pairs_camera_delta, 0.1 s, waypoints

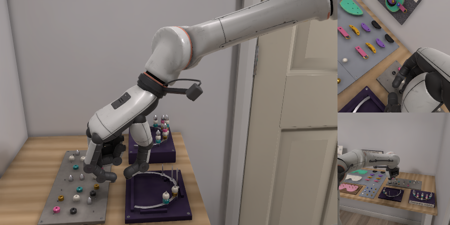R -100 138 691, 0 93 36, -93 13 -35, 2, tips 24 49 155, 25 84 157, 9 61 104, -14 57 93, -30 55 85. Base. Camera 440, 1 -93 -36

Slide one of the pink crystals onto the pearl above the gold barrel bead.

position x=-26 y=+10 z=-3 rotation rx=-0.3 ry=+0.8 rz=+1.2 grip=-1 thumb thumb_x=+0 thumb_y=+0 thumb_z=+0 index index_x=+0 index_y=+0 index_z=+1 middle middle_x=+0 middle_y=+0 middle_z=+0 ring ring_x=+0 ring_y=+0 ring_z=+0 little little_x=+0 little_y=+0 little_z=-1 | base forward=+0 left=+0 turn_left=+0.0
